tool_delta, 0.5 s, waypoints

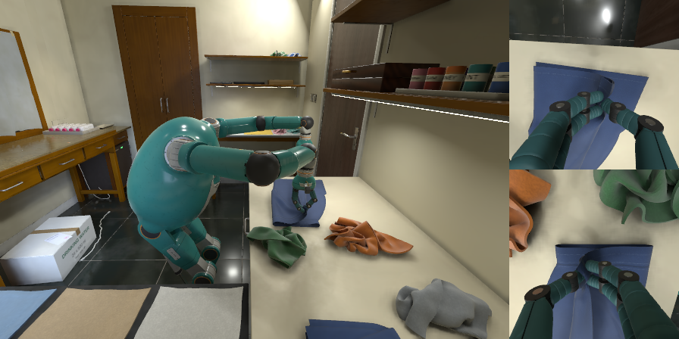R 195 476 816, -1 100 0, -100 -1 -3, 0, tips 0 -18 143, 12 -4 144, -12 -5 144. L 275 433 1227, -2 100 1, 100 2 3, 0, tips 0 17 143, 12 5 144, -12 5 144. Base. Camera 1347, 0 36 93, 100 -1 0

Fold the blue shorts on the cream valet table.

R503490513500500500500t500523489i500484490m500483490 L497537539500500500500t500477489i500516490m500516491
